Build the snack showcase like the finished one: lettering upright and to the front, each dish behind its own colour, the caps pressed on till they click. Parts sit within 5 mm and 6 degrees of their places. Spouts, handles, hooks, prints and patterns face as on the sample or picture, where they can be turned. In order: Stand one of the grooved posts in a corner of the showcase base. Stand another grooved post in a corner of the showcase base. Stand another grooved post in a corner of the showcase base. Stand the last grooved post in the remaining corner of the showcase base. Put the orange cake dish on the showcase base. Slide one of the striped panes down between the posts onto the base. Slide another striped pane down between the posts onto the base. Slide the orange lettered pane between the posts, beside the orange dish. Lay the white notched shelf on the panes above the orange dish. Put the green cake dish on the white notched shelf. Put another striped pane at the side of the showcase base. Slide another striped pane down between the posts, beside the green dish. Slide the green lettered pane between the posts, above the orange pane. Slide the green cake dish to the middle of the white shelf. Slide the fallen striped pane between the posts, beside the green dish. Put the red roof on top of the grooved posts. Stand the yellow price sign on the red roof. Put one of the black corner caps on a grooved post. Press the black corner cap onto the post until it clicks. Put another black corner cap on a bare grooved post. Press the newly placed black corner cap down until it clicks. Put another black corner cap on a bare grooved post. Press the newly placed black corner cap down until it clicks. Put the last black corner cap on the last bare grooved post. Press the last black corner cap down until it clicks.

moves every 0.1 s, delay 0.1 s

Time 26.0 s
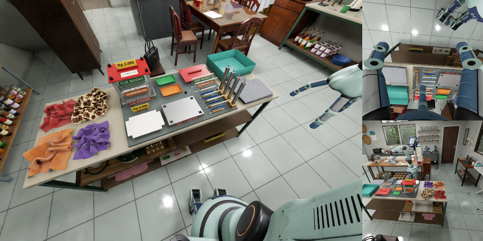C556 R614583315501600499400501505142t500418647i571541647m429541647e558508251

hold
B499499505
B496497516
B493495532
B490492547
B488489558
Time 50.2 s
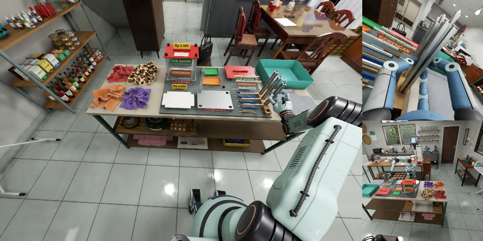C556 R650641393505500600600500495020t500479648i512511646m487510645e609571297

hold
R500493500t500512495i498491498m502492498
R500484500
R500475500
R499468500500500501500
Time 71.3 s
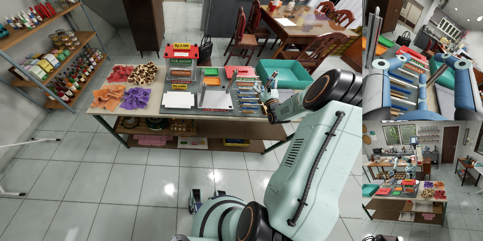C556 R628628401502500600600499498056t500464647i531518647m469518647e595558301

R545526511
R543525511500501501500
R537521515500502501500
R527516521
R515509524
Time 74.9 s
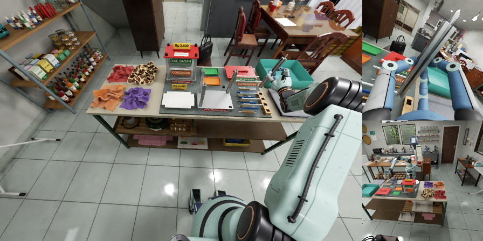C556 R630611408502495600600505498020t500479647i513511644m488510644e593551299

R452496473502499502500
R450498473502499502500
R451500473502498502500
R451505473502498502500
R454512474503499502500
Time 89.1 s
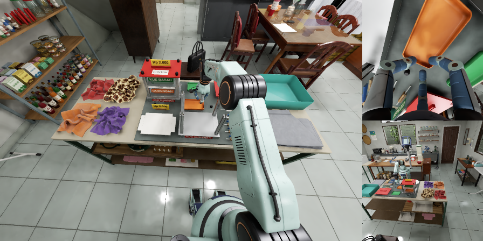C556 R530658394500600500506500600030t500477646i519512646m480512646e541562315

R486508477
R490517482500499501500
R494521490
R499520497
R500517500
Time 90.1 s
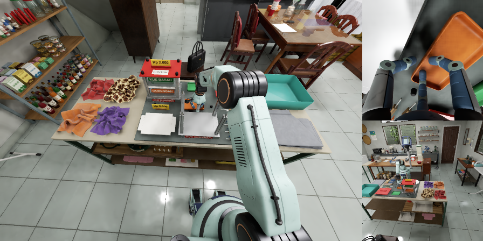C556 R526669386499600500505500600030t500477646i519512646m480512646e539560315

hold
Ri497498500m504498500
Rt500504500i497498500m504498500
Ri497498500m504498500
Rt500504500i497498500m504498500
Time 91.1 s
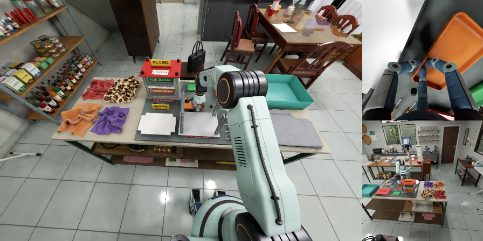C556 R526669386499600500505500600008t500488646i510506646m490506647e539560315

Rt500499500i496497500m504497500
R500501500i498498500m505497500
Rt500504498i496497497m505497497
Rt500514494i487492491m513492491
Rt500521489i477487482m522487481
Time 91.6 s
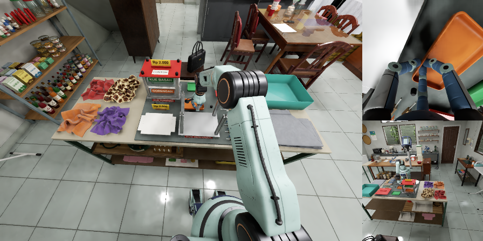C556 R526669386499600500505500600001t500489646i507504646m494504646e539560315

Rt500521488i476486481m524485480
Ri476486481
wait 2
R500492500
R500484501
R502477501
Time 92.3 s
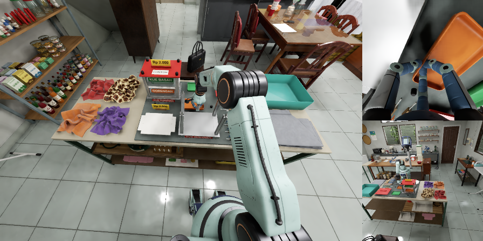C556 R526667386499600500505500600000t500491646i506504645m495504646e539559314

R504473502
R506465504
R507457505
R508450504
R509449503
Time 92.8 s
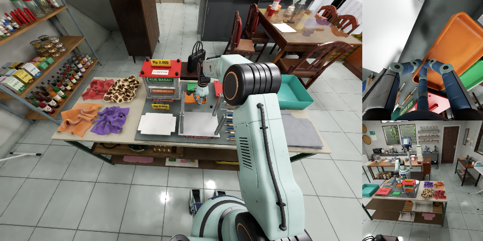C556 R529645388499600500505500600000t500491646i506504645m495504646e541550309

R508448498
R507449492
R505450485
R504453478
R502456471
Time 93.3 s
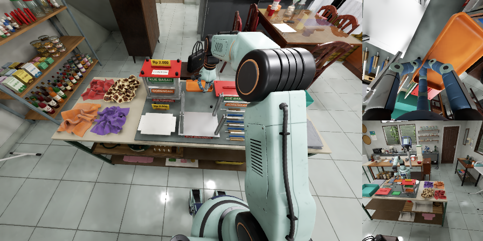C556 R532620384499600501505499600000t500491646i506504645m495504646e544536299

R500460465
R498466460
R496471456
R495478453
R495486452
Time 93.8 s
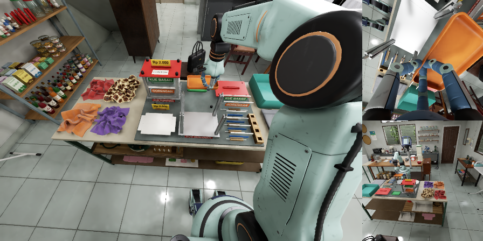C556 R532601360499600501505499600000t500491646i506504645m495504646e545518277

R496502455
R496519461
R497535474
R498546484
R499553492499500500500
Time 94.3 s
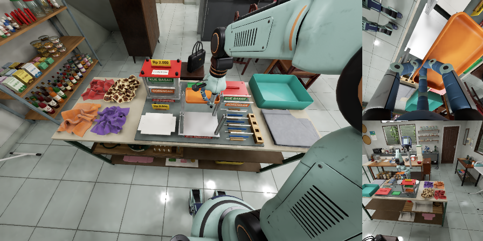C556 R530613342499600501505499600000t500491646i506504645m495504646e546512266

R500552498
R501553500
R501552500
R500549499
R500541500
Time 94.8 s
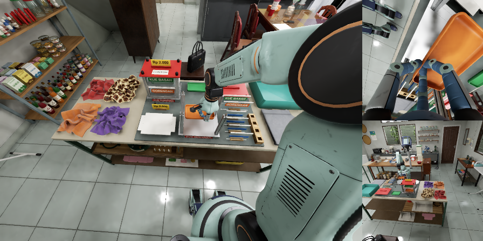C556 R530639341499600500504500600000t500491646i506504645m495504646e544520280

R500532500
R500522500
R500514500
R500509499
R500505500
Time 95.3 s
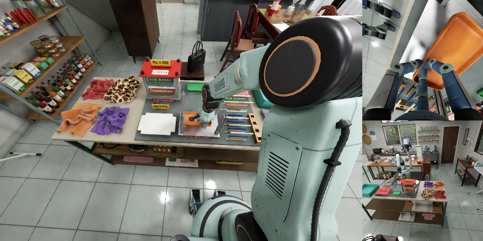C556 R530653341499600500504500600000t500491646i506504645m495504646e542525287

R500503500500500499500
hold
hold
hold
hold
hold
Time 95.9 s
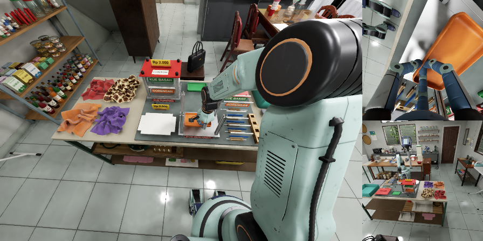C556 R530654341500600500504500600000t500491646i506504645m495504646e542525287

R504505499501500502500
R507510498501500503500
R507512498501501503500
R505511499501501502500
R503509499
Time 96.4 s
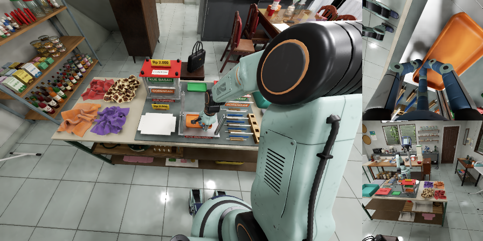C556 R532659341496600501505499600000t500491646i506504645m495504646e544527290

R501507500
R500504500
hold
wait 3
R499500499
hold
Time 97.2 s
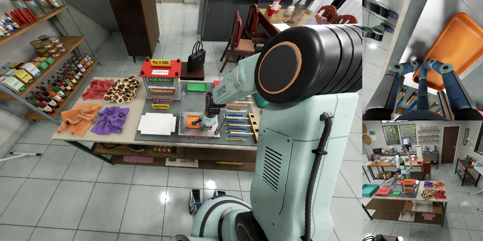C556 R532660340496600501505499600000t500491646i506504645m495504646e544528291

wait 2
Rt500510495i488492492m512492492
Rt500501500i499500500m501500500
Rt500498500i502501500m498501500
Rt500496500i503502500m497502500
Rt500489500i509504500m489505500
Rt500488500i509504500m489505500
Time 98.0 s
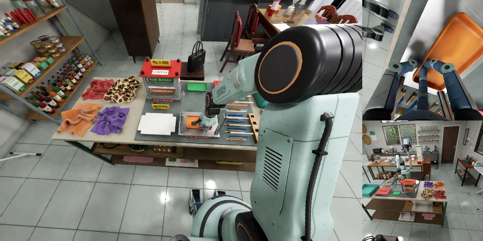C556 R532660340496600501505499600013t500483646i511507646m490507646e544528291

Rt500493500m488505500
Rt500499500i505502501m490504501
hold
Rt500501500m495502501
Ri501501500m496502501
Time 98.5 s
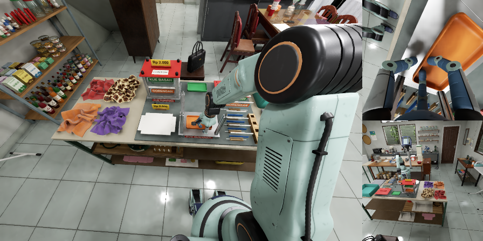C556 R532660340496600501505499600027t500479646i518510647m479511646e544528291

hold
Rm498501501
hold
Rm499501501
R500497500t500497500i503501500m497502501
R500490500
R500479500i502501500m499501500
R500469500m502499500
R500460500
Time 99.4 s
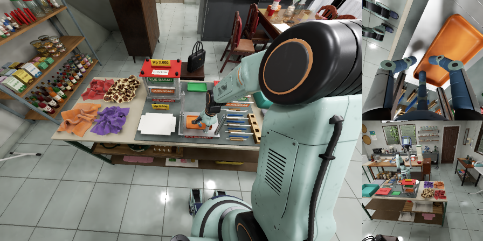C556 R532652340496600502505499600033t500476646i521512647m477513647e545523285

R500453500
R501448500
R503447500
R508448499
R515451497499500499500
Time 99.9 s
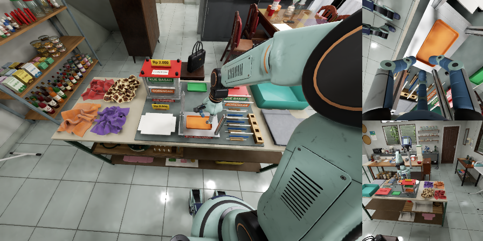C556 R534624340496600502505498600032t500476646i521512647m479512647e547513269

R524456494
R534463492
R542472490
R547482489499500499500
R550492489
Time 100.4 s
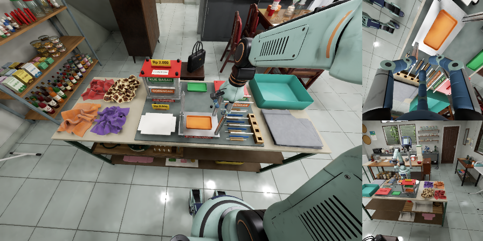C556 R551607336497600501506499600032t500476646i521512647m479512647e551509256

R551501488
R549511489500500498500
R545523489
R537535491
R527545494
